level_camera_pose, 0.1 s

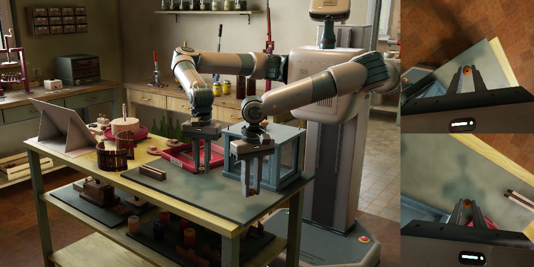R 0 549 1299, 0 100 0, -93 0 38, 25. L 150 548 1116, 0 100 0, -91 0 -42, 26. Base. Camera 611, 0 31 95, 100 1 0
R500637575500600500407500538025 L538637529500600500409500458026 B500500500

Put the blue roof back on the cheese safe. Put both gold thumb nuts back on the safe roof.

R504621576500600500404500528020 L542621534500600500409500458019
